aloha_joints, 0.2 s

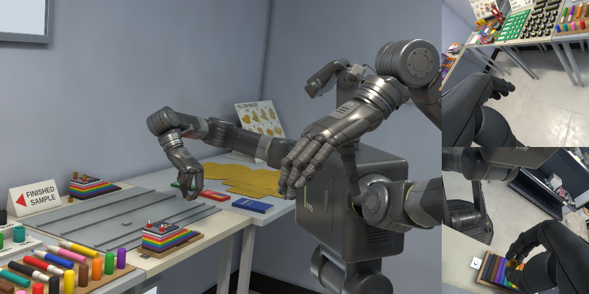R joints 103 64 -83 105 133 -95 -78, 368 -248 118, -1 0 -100, -57 82 1, 7, tips 15 37 123, 23 59 125, 6 59 125, -10 41 57, -22 41 52. L joints 19 112 24 88 110 -89 6, 381 494 354, 0 0 -100, -100 0 0, 96, tips 15 12 123, 21 -106 124, 4 -106 125, -13 -107 122, -28 -104 102. Torso joints 212. Base. Camera 788 1195 556, -32 -93 -19, -95 31 10
[0.340, 1.956, 0.419, 1.528, 1.921, -1.550, 0.113, 1.00, 0.015, 0.012, 0.123, 0.021, -0.106, 0.124, 0.004, -0.106, 0.125, -0.013, -0.107, 0.122, -0.028, -0.104, 0.102, 1.795, 1.114, -1.456, 1.830, 2.317, -1.651, -1.354, 0.08, 0.015, 0.037, 0.123, 0.023, 0.059, 0.125, 0.006, 0.059, 0.125, -0.010, 0.041, 0.057, -0.022, 0.041, 0.052, 0.212, 0.000, 0.000, 0.000]

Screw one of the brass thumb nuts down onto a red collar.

[0.338, 1.950, 0.415, 1.533, 1.917, -1.546, 0.115, 1.00, 0.015, 0.012, 0.123, 0.021, -0.106, 0.124, 0.004, -0.106, 0.125, -0.013, -0.107, 0.122, -0.028, -0.104, 0.102, 1.778, 0.884, -1.456, 1.626, 2.298, -1.720, -1.464, 0.00, 0.016, 0.045, 0.120, 0.023, 0.054, 0.123, 0.006, 0.055, 0.123, -0.010, 0.042, 0.057, -0.021, 0.042, 0.051, 0.214, 0.000, 0.000, 0.000]
